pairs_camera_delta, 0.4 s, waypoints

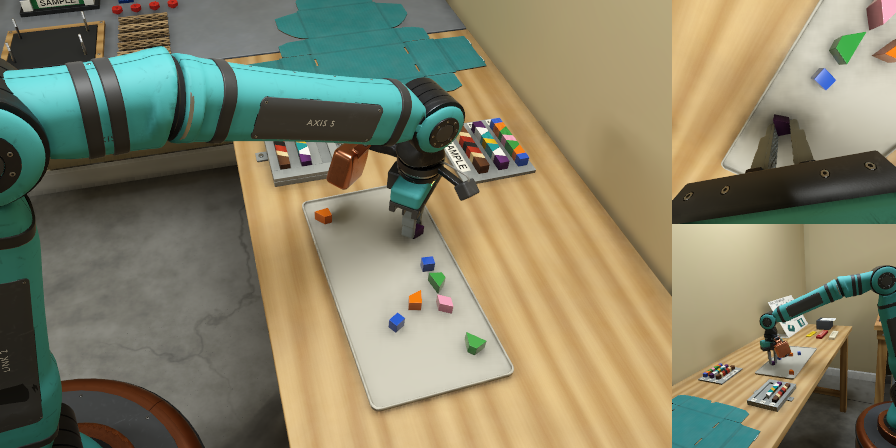R 127 1 1006, 0 69 73, -46 65 -61, 18. Camera 758, 0 -69 -73

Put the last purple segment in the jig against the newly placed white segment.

position x=-15 y=-42 z=-15 grip=-5
